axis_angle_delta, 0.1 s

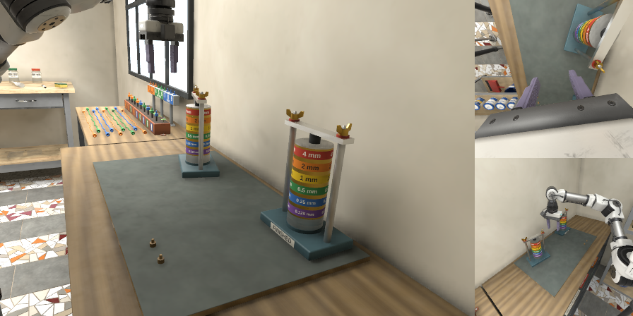R 695 68 1206, 1 0 -100, 88 48 1, 58. Base. Camera 698 -916 1264, 21 93 -30, 98 -20 5

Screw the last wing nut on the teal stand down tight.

position: -1.2 -0.3 0.2; rotation: 0.00 1.00 0.00 0.5
